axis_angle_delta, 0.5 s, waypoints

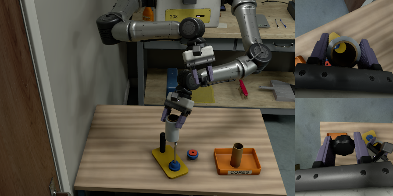R 654 -22 1335, 53 20 -82, 10 -98 -17, 38. L 607 -117 1115, 49 -40 -78, -64 -77 0, 55. Base. Camera 1683 -249 2004, -81 3 -58, 4 100 -1

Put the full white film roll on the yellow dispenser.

right position: 0.0 0.0 0.0; gripper: 3.1
left position: 0.9 1.3 0.1; rotation: 0.14 -0.18 0.97 0.3; gripper: 5.2
base: 0.0 0.0 0.0
